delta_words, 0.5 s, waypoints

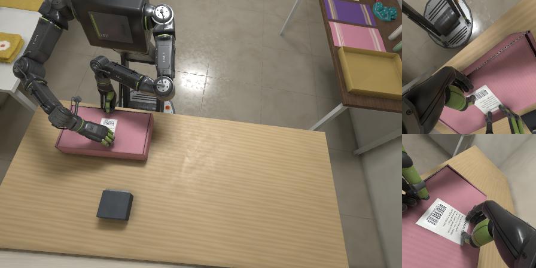R -356 982 423, 0 100 0, 99 0 -11, 31, tips 15 26 124, 21 71 125, 4 72 125, -12 73 122, -28 75 109. L -353 964 556, -6 50 -86, -4 -86 -50, 14, tips 15 -32 124, 21 -62 126, 4 -62 125, -13 -62 121, -27 -64 109. Base. Camera 1082, 9 90 42, 100 -10 0

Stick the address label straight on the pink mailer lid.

R left 1 down 3 open 4t500497501i500501501m500500500r500500500l500500500 L right 46 up 39 away 8 tipaway 2 cw 5 tipright 1 open 46t500523501i500478500m500477500r500477500l500478500 B500500500
